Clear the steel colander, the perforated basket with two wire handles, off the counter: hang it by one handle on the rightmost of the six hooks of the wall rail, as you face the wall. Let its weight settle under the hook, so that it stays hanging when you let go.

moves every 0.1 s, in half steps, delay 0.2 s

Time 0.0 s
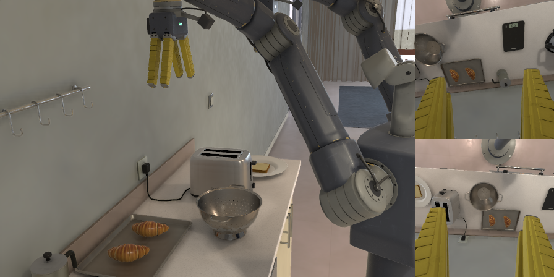C517 R547529576500600500465500406110e624506587 L480536483500600500465500406110e546516523

hold
R496506503
R491518507498498500495
R482536517498496500500
R476552526498494500495
R467568534496492499500
R460582541494490499495
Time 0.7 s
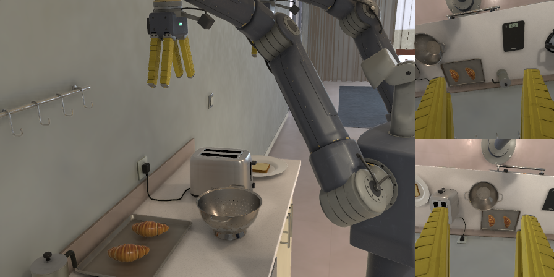C517 R543537580500600499468499405100e622509592 L480536483500600500465500406110e546516523

R456592543494490501500
R456596541494490501495
R458594541494488501500
R456596543492488501494
R456596543492488501500
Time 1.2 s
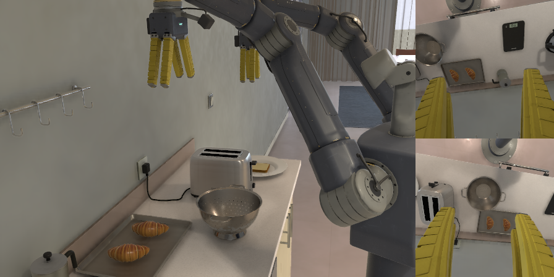C517 R533558589501600494476494403091e614521607 L480536483500600500465500406110e546516523

R458596541494488501495
R458596539494486501500
R460596539494486501495
R460598539492486501500
R461598536492486501494
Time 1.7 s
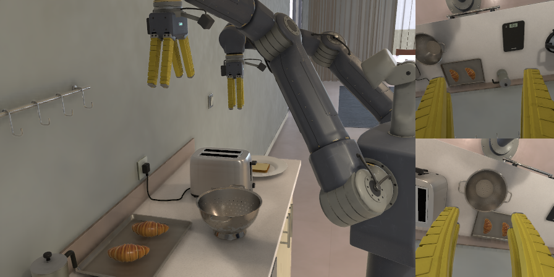C517 R521586601502599487489487401077e605537619 L480536483500600500465500406110e546516523

R461600535492486501500
R463600534492484501494
R465602534492484499500
R465604532492482499495
R466604528490482502500
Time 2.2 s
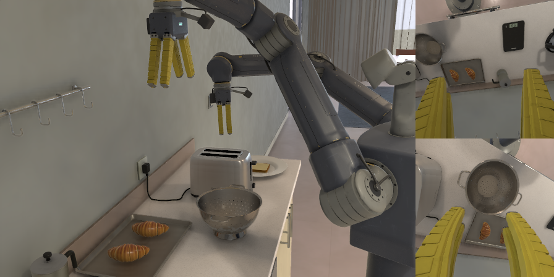C517 R512609609504598480501480402066e595555625 L480536483500600500465500406110e546516523

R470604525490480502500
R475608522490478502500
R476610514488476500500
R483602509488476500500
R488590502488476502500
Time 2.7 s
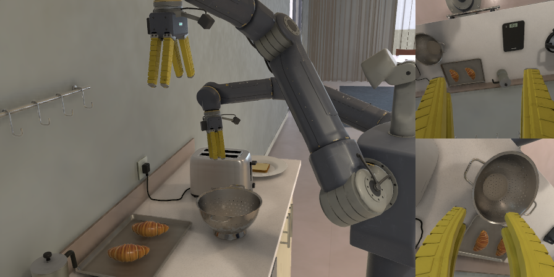C517 R504637615509595471520470407062e585576625 L480536483500600500465500406110e546516523

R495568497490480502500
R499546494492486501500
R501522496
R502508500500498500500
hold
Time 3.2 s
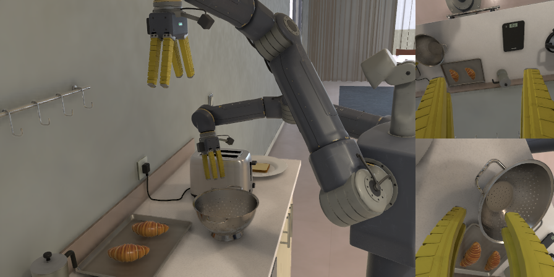C517 R503653614514593465534462414062e580588623 L480536483500600500465500406110e546516523

hold
R491496495502500502500
R482494491
R464490479507500503500
R451490473513500504500
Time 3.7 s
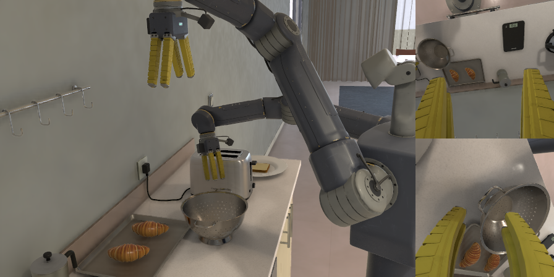C517 R502652613513593466534463413062e579588622 L480536483500600500465500406110e546516523

R448494468517500507500
R455502471519500507500
R473508480515500506500
R486510490511500504500
R498506498
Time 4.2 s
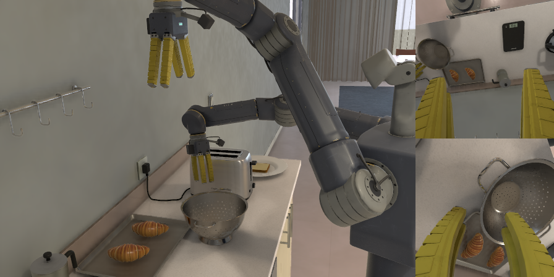C517 R491652606509597479536478409062e571586611 L480536483500600500465500406110e546516523

hold
R500500500
hold
R500502500
R502508498
R501518496
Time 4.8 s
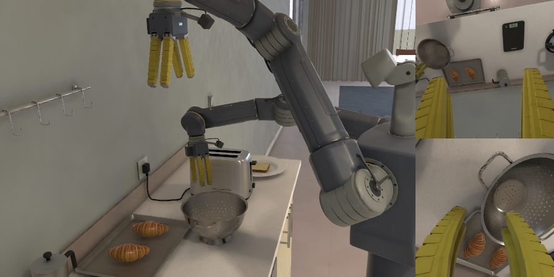C517 R490653606508598481536479409062e571586612 L480536483500600500465500406110e546516523

R503536491
R502550489
R504560487
R504560487500500500485
R502552488
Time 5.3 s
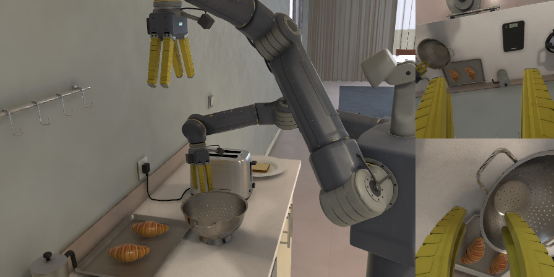C517 R491663604508598481536479409062e572591613 L480536483500600500465500406110e546516523

R502544489500500500471
R501532494
R501522496
R502510498
hold
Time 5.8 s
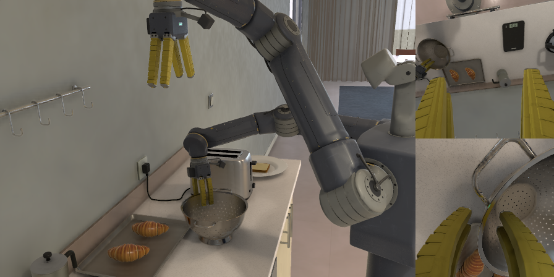C517 R492673602508598481536479409034e571597614 L480536483500600500465500406110e546516523

hold
R500500500500500500466
hold
hold
hold
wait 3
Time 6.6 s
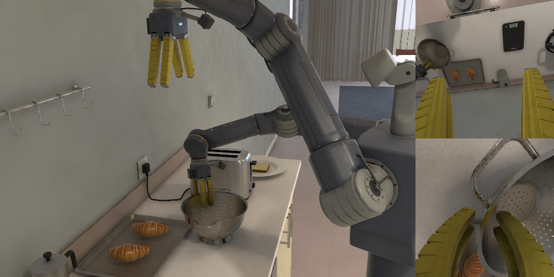C517 R492673602508598481536479409019e572598614 L480536483500600500465500406110e546516523

hold
hold
hold
hold
hold
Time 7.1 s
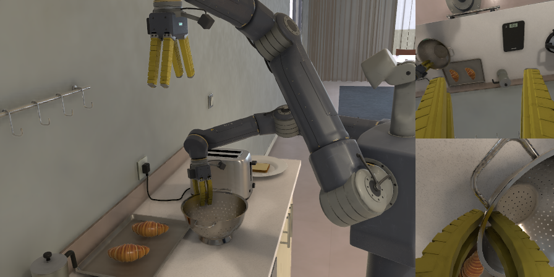C517 R492673602508598481535479409001e572598614 L480536483500600500465500406110e546516523

R498490500
R498476498
R497452496
R497432494498502502500
R496412490495512507500
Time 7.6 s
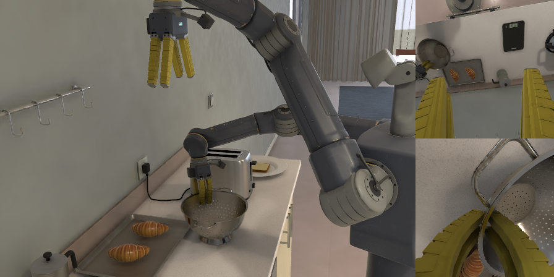C517 R492670601508598481536479409001e572595614 L480536483500600500465500406110e546516523

R498404488489520510500
R502406486484526513500
R505414481480528515500
R502420477480528515500
R500424474480528515500
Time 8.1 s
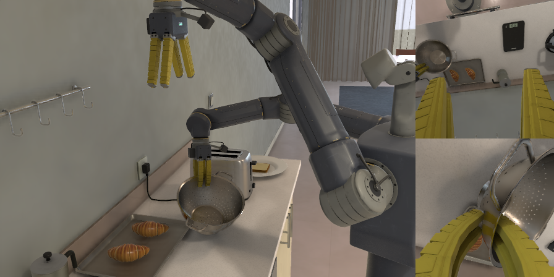C517 R491646598494596473522475406002e580583622 L480536483500600500465500406110e546516523

R495424468480530515500
R494430464482528515500e535478527
R494448464485516510500e524436498
R497466478489510508500e516392471
R495474493493512505500e513398466
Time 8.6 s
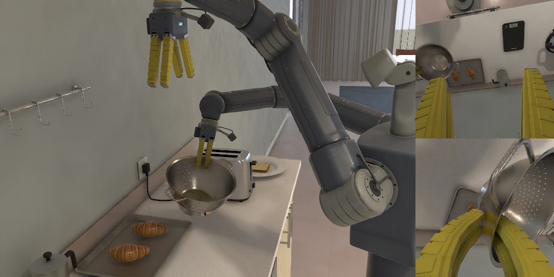C517 R490629590475590464504463407002e590574629 L480536483500600500465500406110e546516523

R496474501495512507500e513438480
R497478492495508505500e510458484
R496478488493508505500e507456481
R493470479491512507500e509438466
R487452470488520512500e514414447
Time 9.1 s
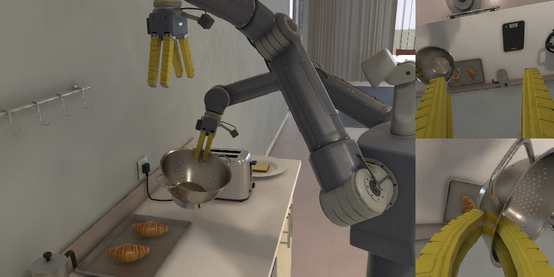C517 R489624588468587462498459409002e592556622 L480536483500600500465500406110e546516523

R482438460484528515500e516404433
R479436455482530517500e515412431
R479440455482530517500e514428435
R477444455482528517500e511440440
R474446453482528517500e507452444
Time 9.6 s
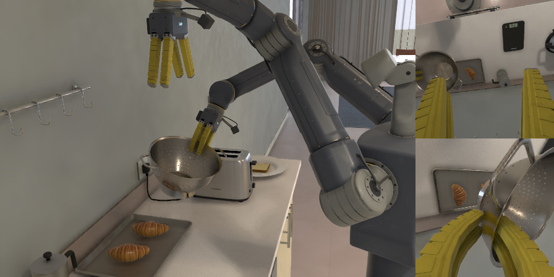C517 R484610577448577462482447417002e596534605 L480536483500600500465500406110e546516523

R470450454480528517500e506462450
R469454456480530517500e503470457
R469458456482530517500e501480465
R467464457482530517500e499490478
R465468461483528519500
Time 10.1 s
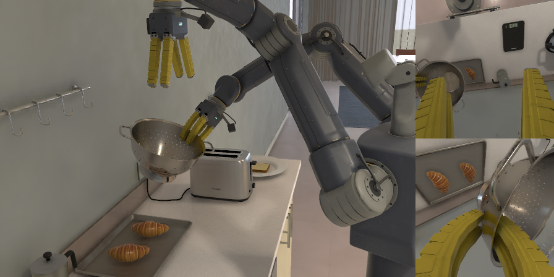C517 R478599567430564468471434430003e597523591 L480536483500600500465500406110e546516523

R466474465481528519500
R466480467481528519500
R467486473482526517500
R470492478486524514500
R475496486488518512500
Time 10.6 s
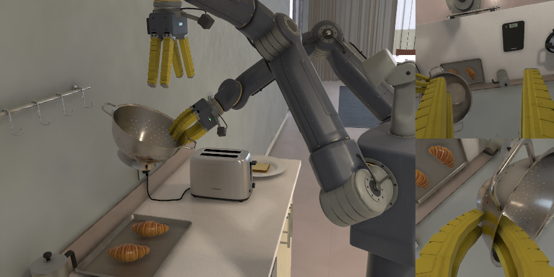C517 R468592557414548482465420451003e593526591 L480536483500600500465500406110e546516523

R485498492491512509500
R492496499495506507500
R496496499497502507500
hold
hold
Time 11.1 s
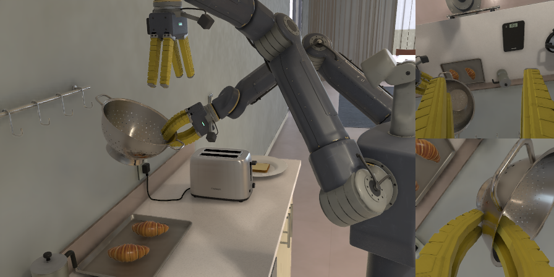C517 R464592555410542489465415460003e589535598 L480536483500600500465500406110e546516523

hold
R494500501501500504500e494516513
R485502506501502506500e488526516
R472504515e479540522
R462502518499504506500e475550522
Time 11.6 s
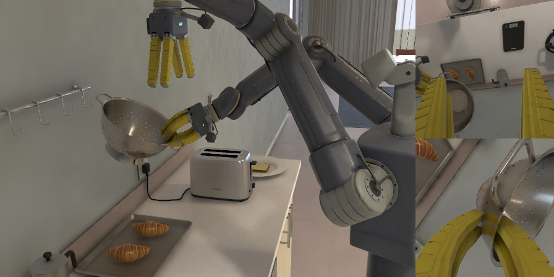C517 R463593556409541489466415460003e588537600 L480536483500600500465500406110e546516523

R462504518e473552522
R465504512e475550520
R473506510e479546520
R477514508e481546519
R486520504e482554527
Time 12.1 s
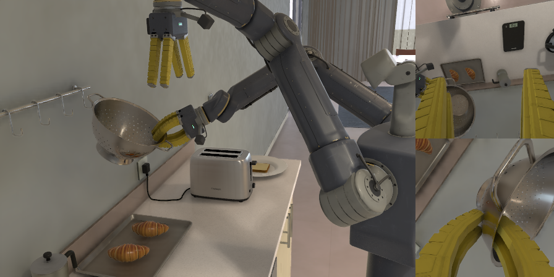C517 R454594559409540491467414460003e582547602 L480536483500600500465500406110e546516523

R494526503501500504500e485564535
R496530503501500508500e484578541
R490530504502500510500e482590541
R484532502502500514500e480606540
R479532507503500520500e479620536
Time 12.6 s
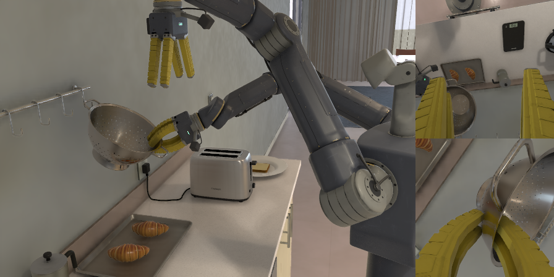C517 R452600560408538492468414460003e578562610 L480536483500600500465500406110e546516523

R473536508506500525500e478638530
R465538512508500527500e479650520
R461538510509500529500e481656505
R461534512509502531500e483652493
R463528512509502529500e487640482
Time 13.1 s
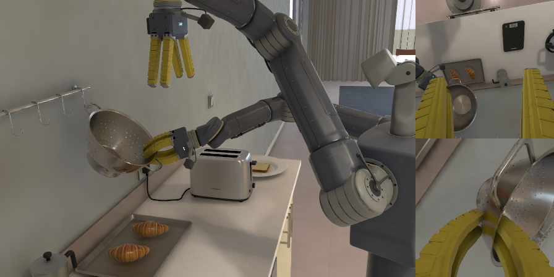C517 R445610562403523494483413455003e572595615 L480536483500600500465500406110e546516523

R467524511508502525500e490624473
R471516509506502523500e491600471
R475512508505502519500e493582469
R477510506505500517500e493568469
R481510505504500514500e495558470
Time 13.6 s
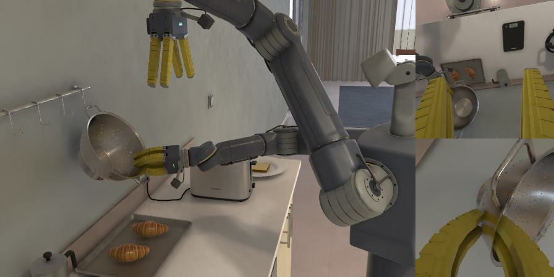C517 R435617565400501497501414448003e570622609 L480536483500600500465500406110e546516523

R486506504502500512500e496544476
R490504502502500510500e497532482
Re498520488
Re501512494
R502498500e502508498
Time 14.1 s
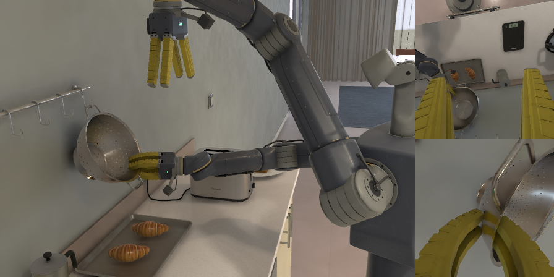C517 R431618566400494497507416446003e568630604 L480536483500600500465500406110e546516523

Re502506500
Re502508498
hold
R502500500500500500533
hold
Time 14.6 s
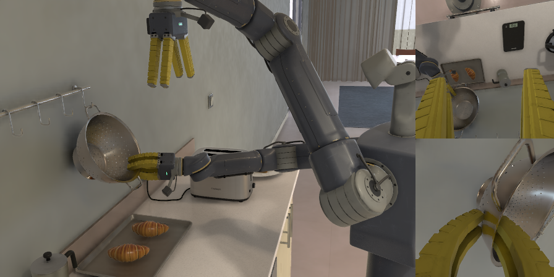C517 R431618567400494497507416446003e569630604 L480536483500600500465500406110e546516523

hold
hold
hold
hold
hold
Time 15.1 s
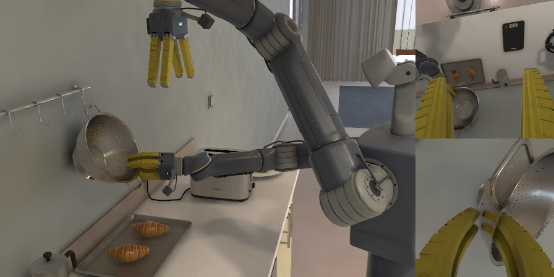C517 R431618566400494497507416446034e569630604 L480536483500600500465500406110e546516523

hold
R502500500500500500521
R508500499
R520502501500500500531
R539504502
R557504501500500500533
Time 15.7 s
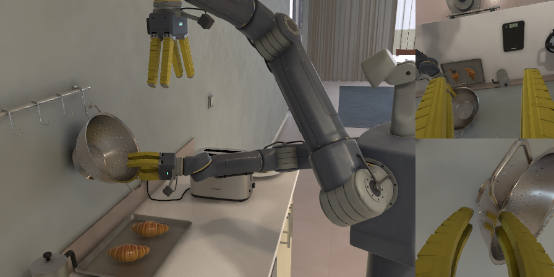C517 R433619566400494497507416446047e570631605 L480536483500600500465500406110e546516523

R574504496
R584502495500500500517
R590502492e550530547
R590504492500500502511e547526543
R579504489
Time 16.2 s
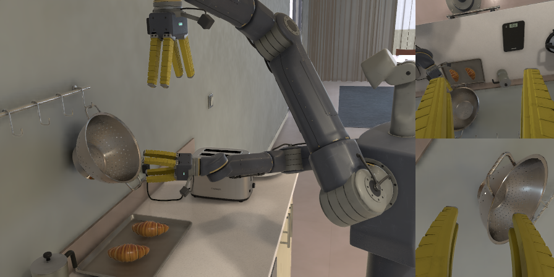C517 R450620566400494497506416446091e580638617 L480536483500600500465500406110e546516523

R567502489500500500512
R547500491
R529500493
R514500496
hold
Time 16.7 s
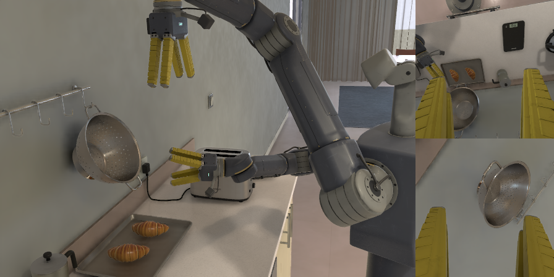C517 R467620564400494497507416446110e588643623 L480536483500600500465500406110e546516523

hold
hold
hold
hold
hold
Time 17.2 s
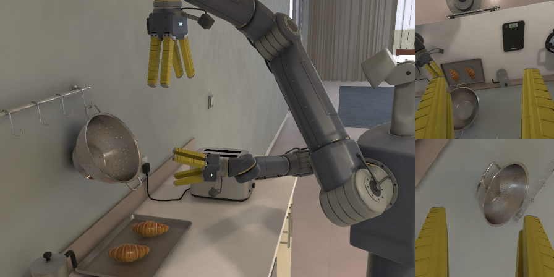C517 R468620564400494497507416446110e588644623 L480536483500600500465500406110e546516523

hold
hold
hold
hold
hold
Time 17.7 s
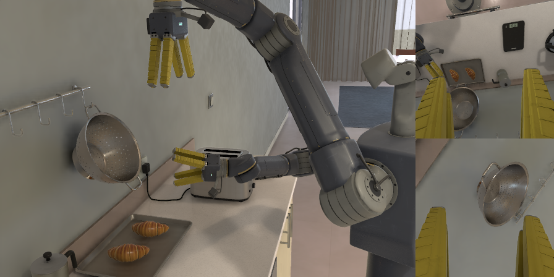C517 R468620564400494497507416446110e588644623 L480536483500600500465500406110e546516523

done
